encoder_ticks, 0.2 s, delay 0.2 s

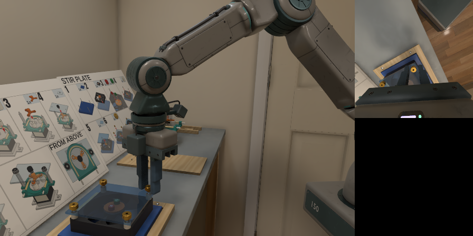R joints 21 37 36 90 -23 60 -24, 608 36 75, 0 0 -100, -71 71 0, 24. Torso joints 405. Base. Camera 609 585 341, -10 -97 -22, -100 10 2
2282,2467,2453,3078,1781,2736,1779,24,405,0,0,2048

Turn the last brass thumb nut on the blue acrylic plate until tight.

2360,2511,2583,3075,1684,2771,1238,24,405,0,0,2048
